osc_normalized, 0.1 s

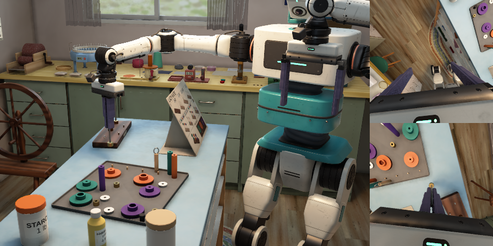R 421 -580 895, 0 0 -100, -6 -100 0, 6. L 410 161 1101, 0 0 -100, 0 -100 0, 128. Base. Camera 1489 536 1419, -77 -55 -32, -59 81 1

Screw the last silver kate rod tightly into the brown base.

[-0.022, -0.034, 0.002, -0.002, -0.004, 0.112, 0.99, 0.000, 0.000, 0.000, 0.000, 0.000, 0.000, -1.00, 0.000, 0.000, 0.000]
